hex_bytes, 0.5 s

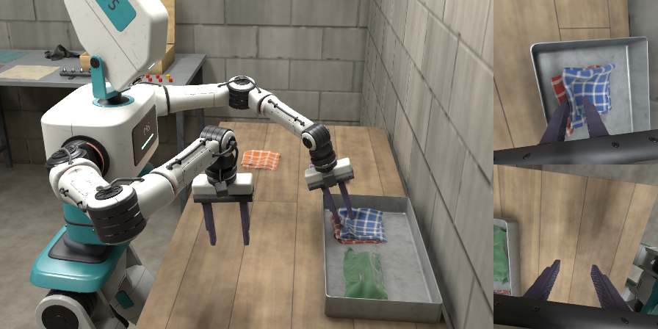R -39 714 1174, 8 99 13, -99 7 10, 66. L 279 828 1482, 35 94 -3, 93 -35 -10, 31. Base. Camera 876, 0 41 91, 100 0 0

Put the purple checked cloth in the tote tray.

8008008008008008007C18007AD79494F7F37FDC2F800800800
